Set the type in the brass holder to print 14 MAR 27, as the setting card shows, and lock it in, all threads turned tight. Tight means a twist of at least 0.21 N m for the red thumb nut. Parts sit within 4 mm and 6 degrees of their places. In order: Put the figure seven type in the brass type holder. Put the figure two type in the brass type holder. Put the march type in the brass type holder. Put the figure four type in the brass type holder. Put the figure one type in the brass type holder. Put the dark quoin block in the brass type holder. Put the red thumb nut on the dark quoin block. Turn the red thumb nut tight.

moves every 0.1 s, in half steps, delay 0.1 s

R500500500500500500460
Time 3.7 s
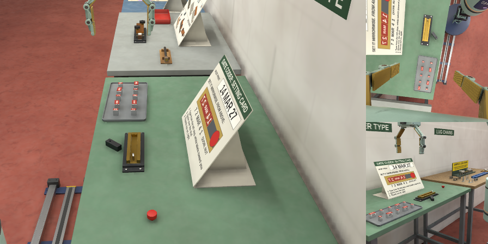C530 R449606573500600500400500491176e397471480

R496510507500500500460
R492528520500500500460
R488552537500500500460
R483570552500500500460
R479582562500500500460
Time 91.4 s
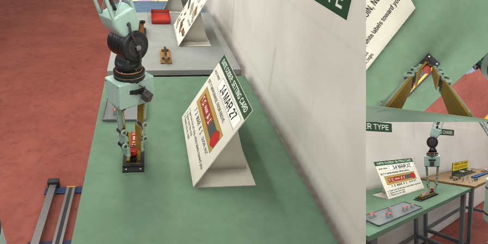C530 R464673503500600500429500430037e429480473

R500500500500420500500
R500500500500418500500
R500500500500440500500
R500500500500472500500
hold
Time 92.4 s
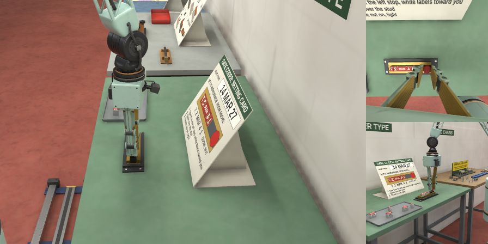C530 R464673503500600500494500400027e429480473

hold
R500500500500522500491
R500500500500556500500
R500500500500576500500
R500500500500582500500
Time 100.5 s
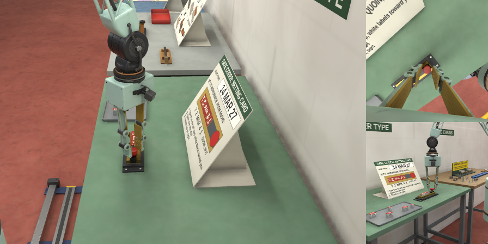C530 R464673503500600500440500420037e429480473

R500500500500418500500
R500500500500430500500
R500500500500460500500
hold
R500500500
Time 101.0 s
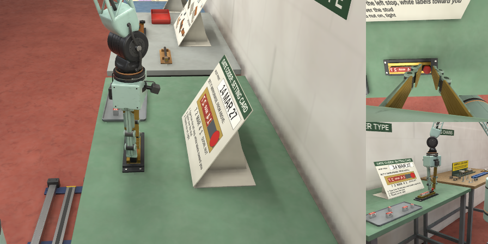C530 R464673503500600500493500400037e429480473

hold
R500500500500500500481
R500500500
hold
hold
hold
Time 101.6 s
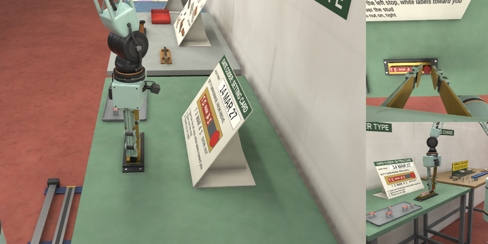C530 R464673503500600500493500400027e429480473

hold
R500500500500510500500
R500500500500542500500
R500500500500570500500
R500500500500580500500
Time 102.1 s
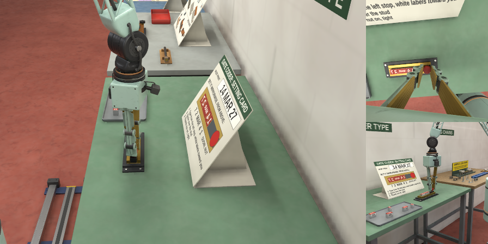C530 R464673503500600500479500402026e429480473

R500500500500582500500
R500500500500582500500
R500500500500582500500
R500500500500582500500
R500500500500582500500
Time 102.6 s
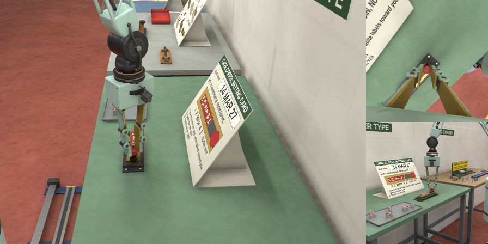C530 R464673503500600500417500444026e429480473

R500500500500582500500
R500500500500582500500
R500500500500582500500
R500500500500582500500
R500500500500582500500
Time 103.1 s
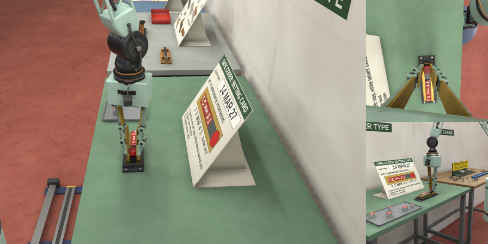C530 R464673503500600500402500518026e429480473

R500500500500582500500
R500500500500582500500
R500500500500582500500
R500500500500580500500
R500500500500580500500
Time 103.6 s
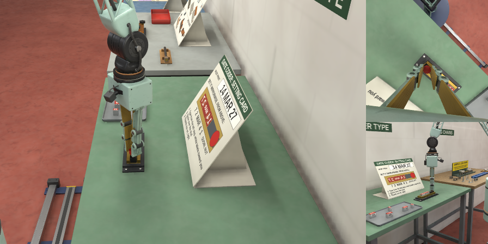C530 R464673503500600500443500582026e429480473

R500500500500582500500
R500500500500582500500
R500500500500582500500
R500500500500582500500
R500500500500582500500
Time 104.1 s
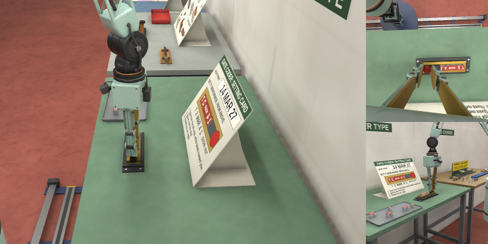C530 R464674503500600500516500599026e429480473

R500500500500582500500
R500500500500582500500
R500500500500582500500
R500500500500582500500
R500500500500582500500
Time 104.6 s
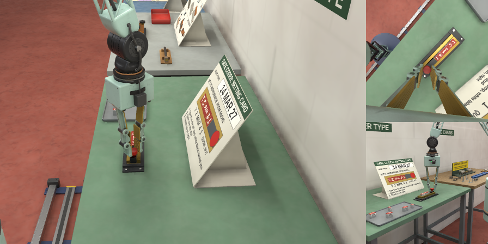C530 R464674503500600500581500559026e429480473

R500500500500582500500
R500500500500582500500
R500500500500582500500
R500500500500582500500
R500500500500582500500
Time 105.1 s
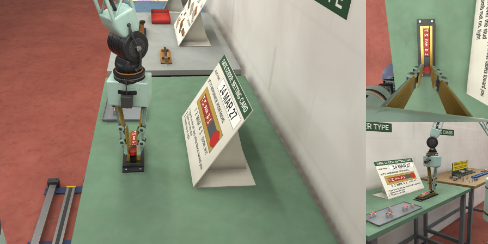C530 R464674503500600500599500486026e429480473

R500500500500566500500
R500500500500534500500
hold
hold
R500500500500498500511
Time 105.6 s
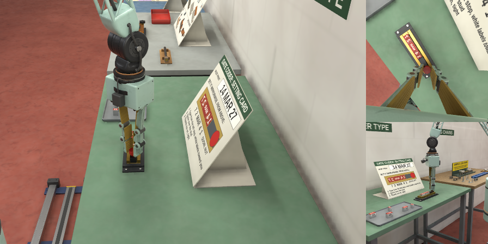C530 R464674503500600500582500443026e429480473

hold
R500500500500500500500
hold
R500500500500496500500
R500500500500468500500
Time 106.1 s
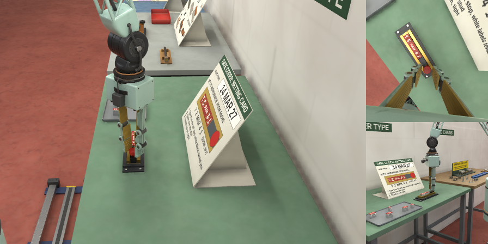C530 R464674503500600500583500444037e429480473

R500500500500438500500
R500500500500422500500
R500500500500418500500
R500500500500418500500
R500500500500418500500
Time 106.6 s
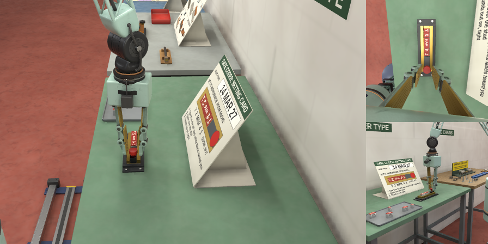C530 R464674503500600500600500502037e429480473

R500500500500418500500
R500500500500418500500
R500500500500418500500
R500500500500418500500
R500500500500418500500
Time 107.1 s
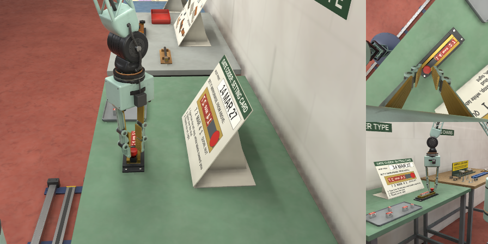C530 R464674503500600500575500566037e429480473

R500500500500418500500
R500500500500418500500
R500500500500418500500
R500500500500418500500
R500500500500420500500
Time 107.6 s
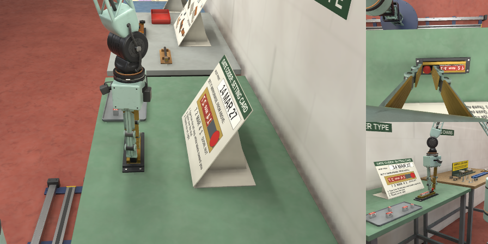C530 R464674503500600500499500600037e429480473

R500500500500420500500
R500500500500418500500
R500500500499418499500
R500500500499418499500
R500500500500418500500
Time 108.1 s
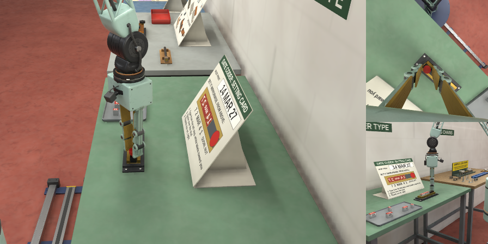C530 R464674503500600500430500571037e429480473

R500500500499418501500
R500500500500418500500
R500500500500418500500
R500498497500420500500
R500500500500420500500
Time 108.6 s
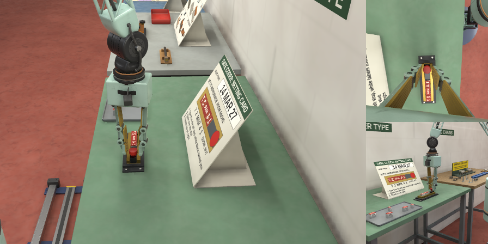C530 R464674503500600500400500502037e429480473

R500500500500418500500
R500500500500418500500
R500500500500418500500
R500500500500418500500
R500500500500418500500
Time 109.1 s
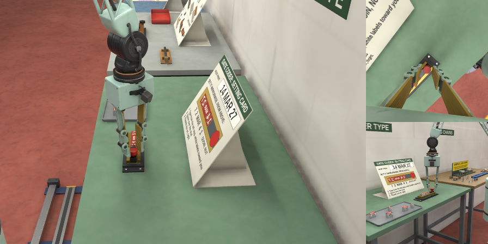C530 R464674503500600500427500431037e429480473

R500500500500420500500
R500500500500420500500
R500500500500426500500
R500500500500456500500
R500500500500486500500
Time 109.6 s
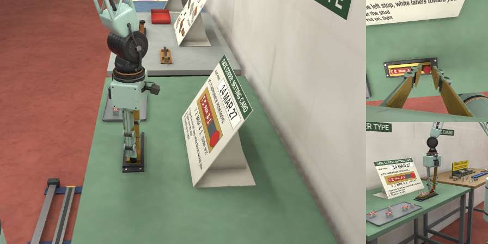C530 R464673503500600500490500400037e429480473

hold
hold
R500500500500500500481
hold
hold
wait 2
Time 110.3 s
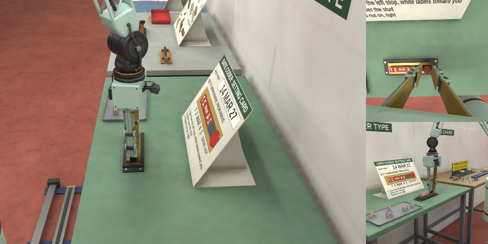C530 R464674503500600500493500400027e429480473

hold
R500500500500508500492
R500500500500538500500
R500500500500568500500
R500500500500580500500
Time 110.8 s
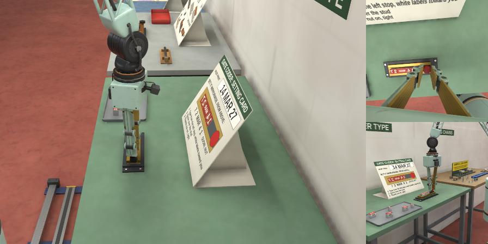C530 R464674503500600500481500402026e429480473

R500500500500582500500
R500500500500582500500
R500500500500582500500
R500500500500582500500
R500500500500582500500
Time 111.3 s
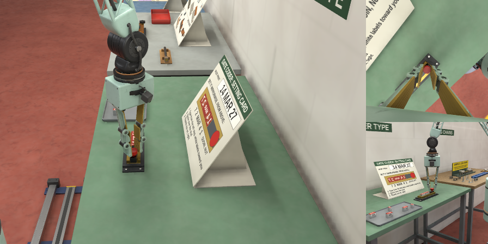C530 R464674503500600500418500443026e429480473

R500500500500582500500
R500500500500582500500
R500500500500582500500
R500500500500582500500
R500500500500582500500
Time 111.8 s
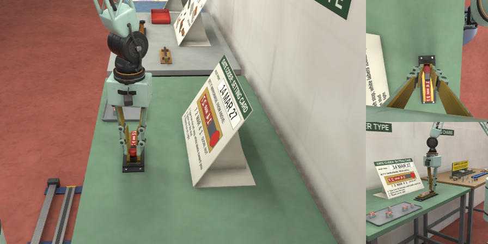C530 R464674503500600500401500517026e429480473

R500500500500582500500
R500500500500582500500
R500500500500582500500
R500500500500582500500
R500500500500582500500
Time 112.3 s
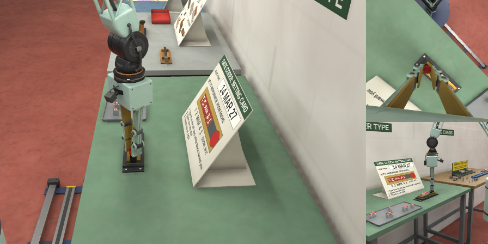C530 R464674503500600500441500581026e429480473

R500500500500582500500
R500500500500580500500
R500500500500580500500
R500500500500582500500
R500500500500582500500
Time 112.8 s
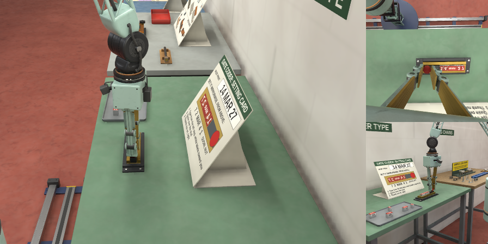C530 R464674503500600500514500599026e429480473

R500500500500582500500
R500500500500582500500
R500500500500582500500
R500500500500582500500
R500500500500582500500
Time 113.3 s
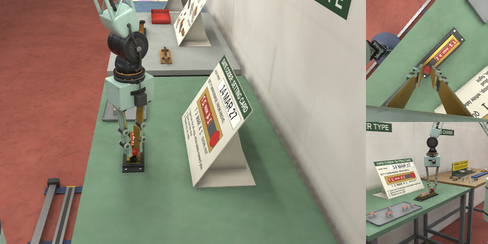C530 R464674503500600500580500561026e429480473

R500500500500582500500
R500500500500582500500
R500500500500582500500
R500500500500582500500
R500500500500580500500
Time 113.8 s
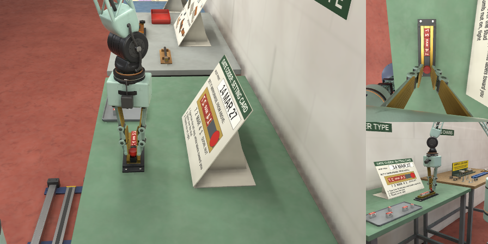C530 R464674503500600500599500487026e429480473

R500500500500568500500
R500500500500538500500
hold
hold
R500500500500500500511
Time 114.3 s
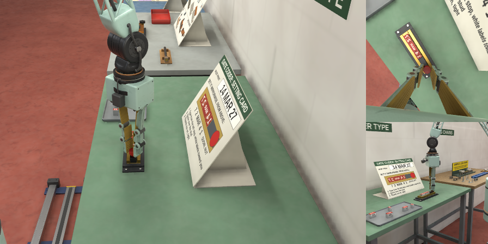C530 R464674503500600500583500444026e429480473

hold
hold
hold
R500500500500498500500
R500500500500472500500
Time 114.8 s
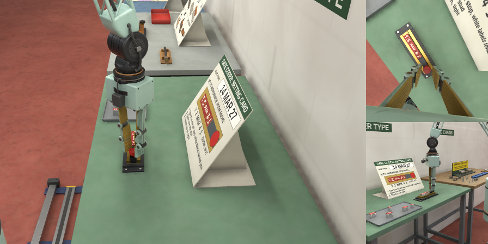C530 R464674503500600500583500444037e429480473

R500500500500438500500
R500500500500420500500
R500500500500418500500
R500500500500418500500
R500500500500418500500
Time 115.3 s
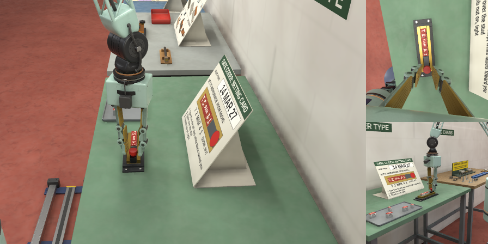C530 R464674503500600500600500493037e429480473

R500500500500418500500
R500500500500418500500
R500500500500420500500
R500500500500420500500
R500500500500418500500
